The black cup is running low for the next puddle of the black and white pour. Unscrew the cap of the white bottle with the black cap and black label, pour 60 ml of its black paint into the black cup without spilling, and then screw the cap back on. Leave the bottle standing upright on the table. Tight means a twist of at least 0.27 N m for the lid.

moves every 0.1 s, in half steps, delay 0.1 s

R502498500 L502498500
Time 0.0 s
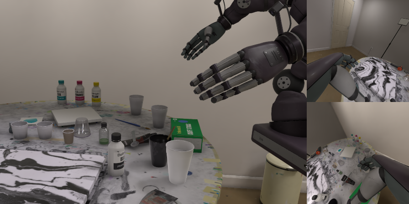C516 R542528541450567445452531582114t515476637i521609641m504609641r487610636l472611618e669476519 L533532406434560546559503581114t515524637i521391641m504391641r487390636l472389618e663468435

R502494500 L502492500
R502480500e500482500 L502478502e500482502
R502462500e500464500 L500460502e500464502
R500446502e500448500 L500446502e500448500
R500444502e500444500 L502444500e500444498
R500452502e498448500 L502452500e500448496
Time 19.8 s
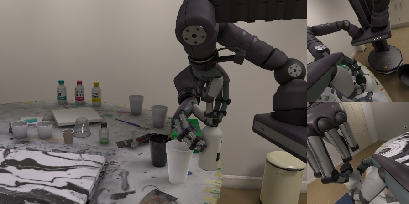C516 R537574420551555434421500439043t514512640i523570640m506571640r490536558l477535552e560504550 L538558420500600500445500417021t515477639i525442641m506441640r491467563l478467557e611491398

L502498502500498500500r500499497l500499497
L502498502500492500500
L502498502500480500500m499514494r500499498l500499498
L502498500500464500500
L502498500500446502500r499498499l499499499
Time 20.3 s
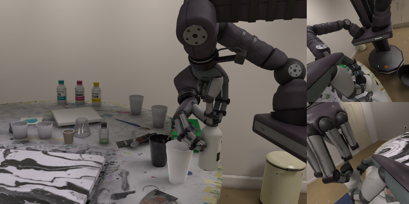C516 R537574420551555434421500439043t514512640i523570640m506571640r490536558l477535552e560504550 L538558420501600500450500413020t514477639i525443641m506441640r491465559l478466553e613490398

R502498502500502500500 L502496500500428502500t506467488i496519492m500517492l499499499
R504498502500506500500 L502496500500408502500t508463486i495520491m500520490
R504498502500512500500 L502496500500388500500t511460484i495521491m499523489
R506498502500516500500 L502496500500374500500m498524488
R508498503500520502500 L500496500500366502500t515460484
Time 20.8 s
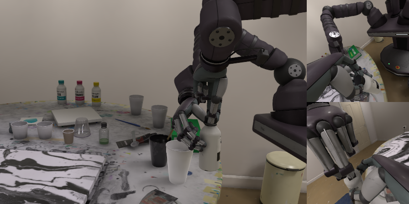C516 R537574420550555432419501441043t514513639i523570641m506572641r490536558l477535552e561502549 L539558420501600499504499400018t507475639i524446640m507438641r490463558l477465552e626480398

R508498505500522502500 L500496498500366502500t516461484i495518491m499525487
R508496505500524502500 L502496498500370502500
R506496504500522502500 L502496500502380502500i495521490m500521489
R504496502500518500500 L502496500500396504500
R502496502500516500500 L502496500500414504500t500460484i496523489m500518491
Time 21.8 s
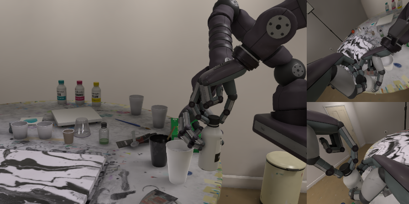C516 R538574420533555423408501461043t514512639i523570641m506571641r490536558l477535552e570488541 L538558419500600500599500488018t520476639i526445640m504442640r490463558l477465552e649463415

R504498504500512502500 L502498504500432502500t499462485i493519490m501517491r500500499e501488540
R504498502500512500500 L502498504500424500500t500460483i493520490m501519490
R504496502500514500500 L502496502500414500500
R504496502500516500500 L500496500498402500500t502460484
R504496502500520500500 L500496500498386500500
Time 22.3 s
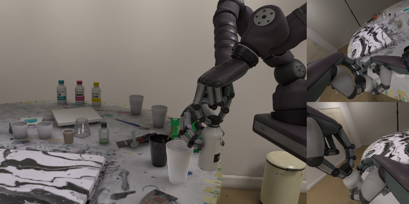C516 R538574420526555420405500470043t514512640i523570641m506571640r490536558l477535552e573484537 L539558420501600501593499538018t517476639i524445640m504441640r490464557l477465552e647461422

R506498502500522500500 L500496500498374500500e431502578
R506498502500522500500 L502496502498368500500
R506498502500522500500 L504496502498366500500
R506498502500522500500t506542488i498477492l500501500 L504498502498364500500
R506498502500524498500 L504498502498364498500
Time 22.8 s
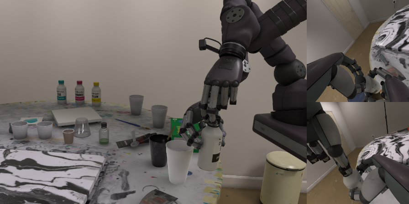C516 R538574421515555418402500482043t513512640i523570641m506571640r490536558l477535552e577481532 L538557419500600501540499592018t516476639i524445640m504441641r490464557l477465552e636462434

R506498502500524498500 L504498504498364498500
R506498501500522500500 L504498504500366498500
R506498501500520500500 L504498504500366498500
R506498501500516500500 L504498502500380498500
R504498500500512500500 L504494502500406498500
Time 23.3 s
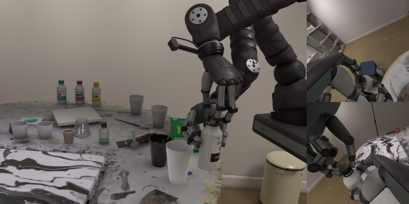C516 R538574421502555416400500498043t514512640i524569640m506571640r490536558l477536552e580479527 L538557419499600500449499586018t516476639i524445640m504441641r490464557l477465552e615472448

R504498500500508500500e509496485 L504494502500438498500
L504494502500466498500t501461484i495521490
hold
Lt500466487i496518492m502518491
L502498500t500472491i497515494m502515493
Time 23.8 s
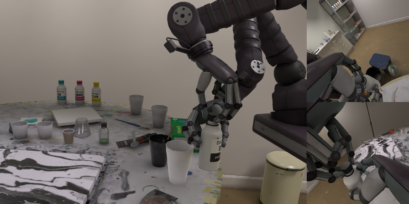C516 R538574421497554416400500504043t514512640i524569640m506571641r490536558l477536552e581478525 L538556420500600500417500555018t515476639i524445640m504440641r490464557l477465552e606480450

hold
L502496500t504474492i496514494m499513494
Rt506543487 L502490500t505481495i497510496m499510496r500499498l500499498
L502482500t505488498i497506498m500507498
L502470500t504492498i498504498m500505498
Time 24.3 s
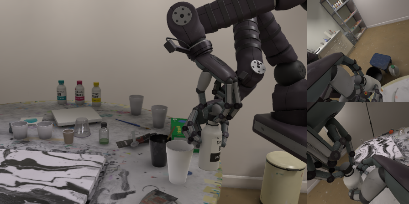C516 R538574421497554416400500504043t515512640i524570640m506571640r490536558l477536552e581478524 L538556420500600500417500555020t512477639i524445640m506439641r490463556l477464551e606480449

L502464500t503491498i498504498m500507497r500500501l500500501
L504468502
hold
hold
hold
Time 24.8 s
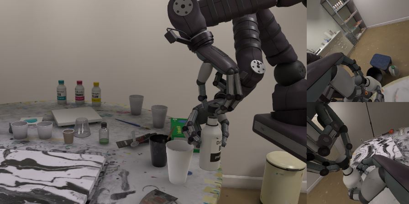C516 R538574421497554416400500504043t516511640i524570640m506570640r490536558l477536552e581478524 L538551420500600500417500555022t514478639i524444640m506440641r490463556l477464551e607479449

hold
R497496514504498500500 L502488496
R490494529508496501500 L505478490
R473488562514492501500 L508476475
R460484591520488502500t502543487m500479492 L513480461
R450480612524486502500 L514488459
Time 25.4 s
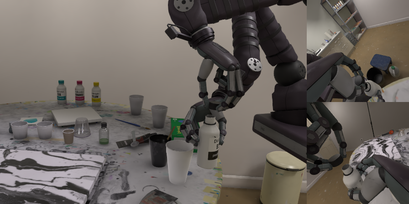C516 R536573426499558419400500501043t517511640i524570640m506570640r490536558l477536552e584475530 L539548418500600500417500555022t514478639i524444640m506440641r490463556l477464551e608478448

R448480620528484504500 L511494467t503490498m500506498r500501501
R448478622528484504500 L508496481
R448480622530484505500 L505498490
R447480624528484504500
R448480622528484504500
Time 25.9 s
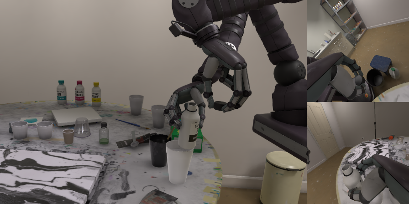C516 R525570450505573431401498490043t515512640i524570640m506570640r490536558l477536552e593469542 L540547412500600500417500555022t516478639i524444640m506440641r490464557l477464551e609477446

R448482622530484503500
R448484620530484503500t503547486i497474492m499474491
R450494618534484505500
R450506616538486507500
R455526607544488508500t504548485i497473491m499473489
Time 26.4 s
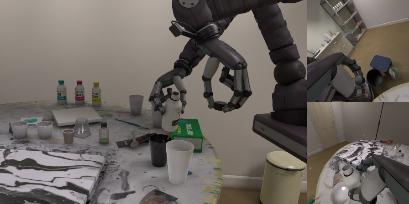C516 R516569473510584446402499480043t515511640i524569641m506570641r490536558l477536552e597467546 L540547412500600500417500555022t516478639i524444640m506440641r490464557l477464551e609477446

R460544595545490510500
R467564578547492510500
R473576562549494512500
R480580546547496512500
R485576533541498514500
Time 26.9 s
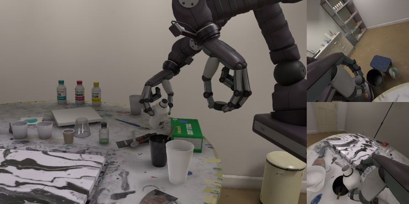C516 R507581494507597478404501472043t515511640i525568641m507570641r490536558l477536552e594468533 L540547413500600500417500555022t516478639i524444640m506440641r490464557l477464551e609477446

R492560521531500511500
R497544512523500508500
R499524506
Lt500490498
hold
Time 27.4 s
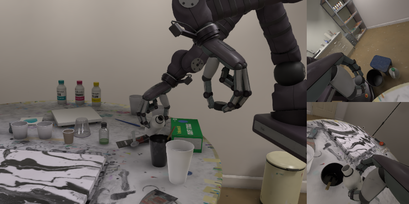C516 R505591499502600496404501472043t515511640i525568641m507570642r490536558l477536552e593471518 L540547412500600500417500555022t516478639i524444640m506440641r490464557l477464551e609477446

hold
hold
hold
hold
hold
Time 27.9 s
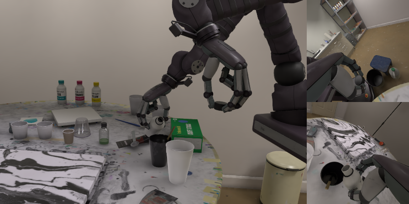C516 R505592499502600497404501472043t515511640i525568641m507570641r490536558l477536552e593472517 L540547412500600500417500555022t515478639i524444640m506440641r490464557l477464551e609477446

hold
hold
hold
hold
hold
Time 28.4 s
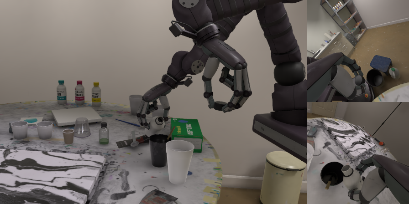C516 R505592499502600497404501472043t515511640i525568641m507570641r490536558l477536552e593472517 L540547412500600500417500555022t515478639i524444640m506440641r490464557l477464551e609477446

Re495504488
hold
Re496506482
hold
Re500508480
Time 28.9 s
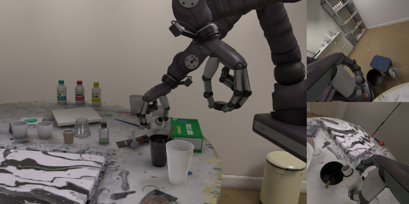C516 R505592499501600497404501472043t515511640i525568641m507570642r490536558l477536552e592472516 L540547412500600500417500555022t515478639i524444640m506440641r490464557l477464551e609477446

Re500508478
Re502510472
Re502510472
Re503510468
Re503512464
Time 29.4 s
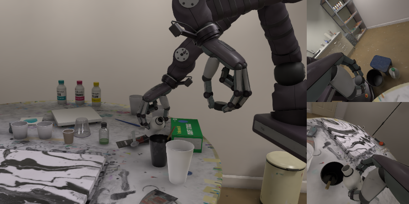C516 R505592499501600497404500472043t515511640i525568641m507570641r490536558l477536552e593473512 L540547412500600500417500555022t515478639i524444640m506440641r490464557l477464551e609477446

Re504514458
Re506516452
Re507520446
Re507524440
Re509528437
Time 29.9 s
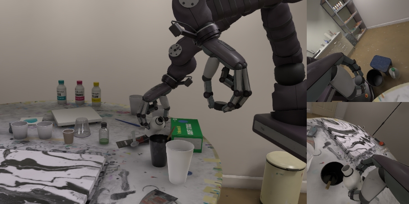C516 R505592499502600497404501472043t515511640i525568641m507570641r490536558l477536552e594475504 L540547412500600500417500555022t515478639i524444640m506440641r490464557l477464551e609477446

Re510534431
Re510540427
Re511548423
Re511554419
Re511562419
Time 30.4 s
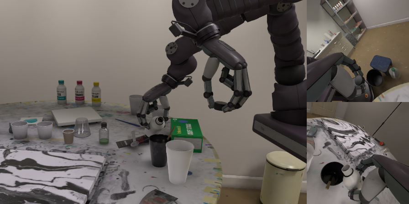C516 R505592499502600497404501472043t515511640i525568641m507570641r490536558l477536552e596482491 L540547412500600500417500555022t515478639i524444640m506440641r490464557l477464551e609477446

Re511568419
Re509576420
Re508582424
Re506588428
Re508592432
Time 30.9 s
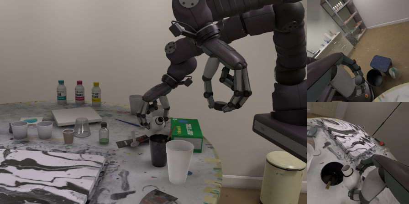C516 R505592499502600497404501472043t515511640i525568641m507569641r490536558l477536552e599495475 L540547412500600500417500555022t515478639i524444640m506440641r490464557l477464551e609477446

R500496502510502503500e513586439
R500496504522504504500
R500494504532504507500 Lt502490498
R500494500537504509500
R500492498539502511500e550570452
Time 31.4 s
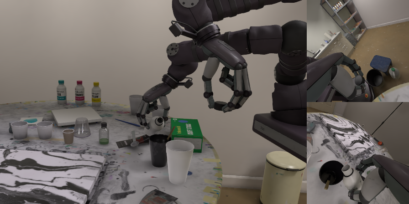C516 R504592500499600508404502473043t515511640i525568641m507570642r490536558l477536552e604512461 L540547412500600500417500555022t515478639i524444640m506440641r490464557l477464551e609477446

R502492494541500514500
R502492494543500514500
R505492492543500514500
R505490492543500512500
R505488492541500512500e551576472
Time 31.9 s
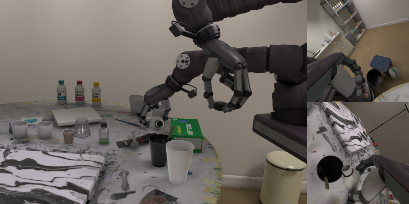C516 R504590500491593536403501475043t515511640i525568641m507569642r490536558l477536552e615528452 L540547412500600500417500555022t516478639i524444640m506440641r490464557l477464551e609477446

R505488490539500511500e544566480
R503488490535498511500e537556485
R503490492527500508500e527540490
R502492494520500506500e521524494
R502494498512500505500e512510497
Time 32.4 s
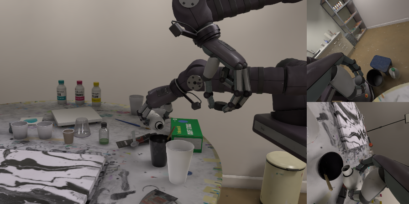C516 R504588499485582556403500474043t515511640i525568641m507569641r490536558l477536552e622537450 L540547412500600500417500555022t516478639i524444640m506440641r490464557l477464551e609477446

hold
hold
hold
hold
hold
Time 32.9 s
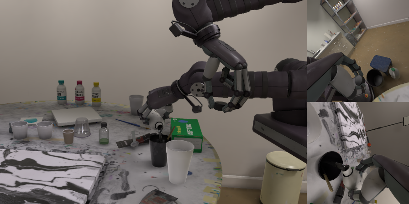C516 R504587499484579560403500474043t515511640i525568641m507569641r490536558l477536552e624538449 L540547412500600500417500555022t516478639i524444640m506440641r490464557l477464551e609477446

R502500504492500497500e488492503
R501502506482500494500e477480506
R499506510471500491500e463466511 Lt501490498i499504499
R499508512463500489500e452454516
R497508512459500488500e450432522
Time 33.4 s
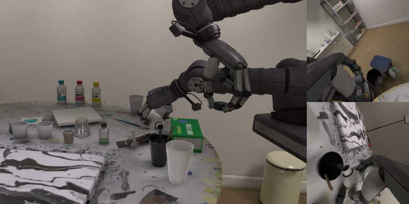C516 R504588500486583554403500474043t515511640i525568641m507569641r490536558l477536552e621536450 L540547412500600500417500555022t516478639i524443641m506440641r490464557l477464551e609477446

R499504512455500486500e441418531
R499502510455500486500e438398543
R499502510455500486500e437396551
R499502508455500488500e439402555
R499502508455500488500e439418557
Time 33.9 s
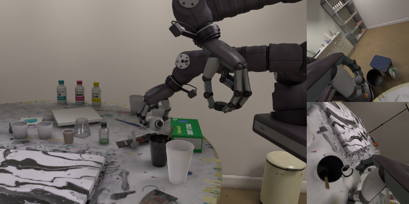C516 R504591500495597524403502474043t515511640i525568641m507569641r490536558l477536552e608516458 L540547412500600500417500555022t516478639i524443641m506440641r490464557l477464551e609477446

R502500504461500491500
R500500502469500491500
hold
R502498500490500497500
hold
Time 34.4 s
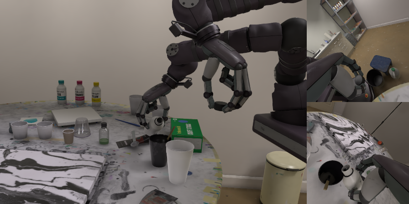C516 R504592500501600502403502474043t515511640i525568641m507570641r490536558l477536552e601507466 L540547412500600500417500555022t516478639i524443641m506440641r490464557l477464551e609477446

hold
hold
hold
hold
hold
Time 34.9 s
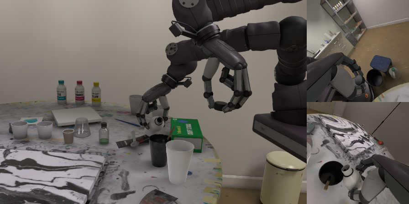C516 R504592500501600501404502474043t515511640i525568641m507570641r490536558l477536552e601506466 L540547412500600500417500555022t516478639i524443641m506440641r490464557l477464551e609477446

hold
hold
hold
hold
hold
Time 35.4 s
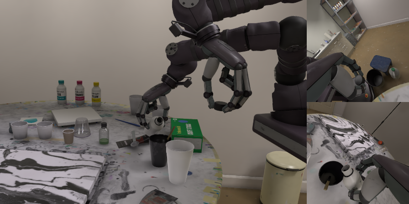C516 R504592500501600501404502474043t515511640i525568641m507570641r490536558l477536552e601506466 L540547412500600500417500555022t516478639i524443641m506440641r490464557l477464551e609477446

hold
hold
hold
R502496500506500502500 L505498492
R502494500516500505500 L507498483
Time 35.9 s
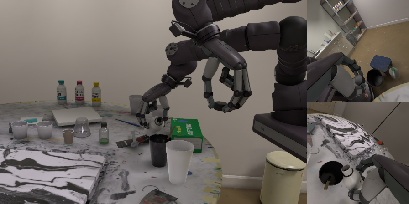C516 R504592500501600501404502474043t515511640i525568641m507570641r490536558l477536552e601507466 L540547412500600500417500555022t516478639i524443641m506440641r490464557l477464551e609477446

R502494498525500508500 L513498463
R502492496535500511500 L518498447
R502492494541500512500e553570448 L522498436
R502492494543500514500e557582447 L522498432
R505492492545500514500e556592451 L522498436
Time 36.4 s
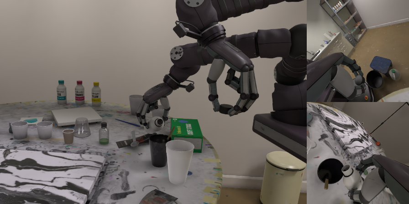C516 R504591500497598518403501474043t515511640i525568641m507570642r490536558l477536552e607513460 L542547405500600500417500555022t516478639i524443641m506440641r490464557l477464551e610476443

R505492492545500514500e556596457 L521498442
R505490490545500514500e553604462 L516498457
R505486490543500514500e549604470 L510498471t500490498i499505498
R505486490541500514500e546586478 L507498483
R505488490537500511500e535566487
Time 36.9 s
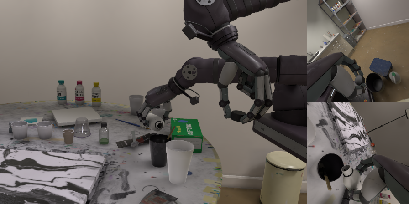C516 R504589500487586549403500474043t515511640i525568641m507569641r490536558l477536552e621535450 L546547394500600500417500555022t515478639i524443641m506440641r490464557l477464551e612475438

R503490492527500508500e527540492
R502492496520500506500e516528495 L502498502
Re506516499
hold
hold
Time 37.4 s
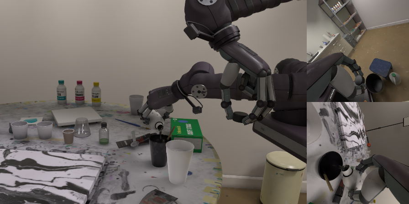C516 R504587499483577562403500474043t515511640i525568641m507569641r490536558l477536552e625541449 L546547393500600500417500555022t515478639i524443641m506440641r490464557l477464551e612475438

hold
R502498500
hold
hold
hold
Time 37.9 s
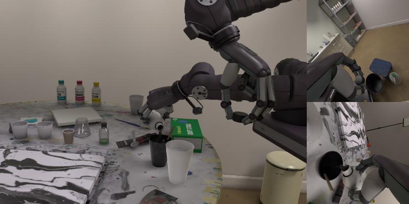C516 R504587499483576562403500474043t515511640i525568641m507569641r490536558l477536552e625541449 L546547393500600500417500555022t515478639i524443641m506440641r490464557l477464551e612475438

hold
hold
hold
hold
hold
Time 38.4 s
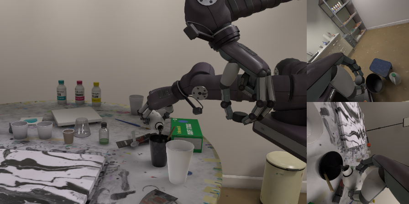C516 R504587499483576562403500474043t515511640i525568641m507569641r490536558l477536552e625541449 L546547393500600500417500555022t515478639i524443641m506440641r490464557l477464551e612475438

hold
hold
hold
hold
hold
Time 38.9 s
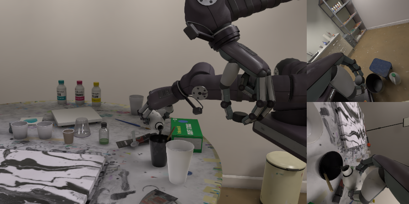C516 R504587499483576562403500474043t515511640i525568641m507569641r490536558l477536552e625541449 L546547393500600500417500555022t515478639i524443641m506440641r490464557l477464551e612475438

hold
R502498502
R499500506490500497500e488458505
R499504510478500494500
R499506514467500491500
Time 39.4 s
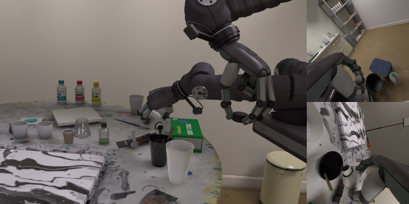C516 R504587499484578561403500474043t515511640i525568641m507569641r490536558l477536552e623536449 L546547393500600500417500555022t515478639i524443641m506440641r490464557l477464551e612475438

R499508514459500488500
R499508512455500486500
R499506512453500486500 Lt502490498
R499504512451500486500
R499502510451500486500e432394573
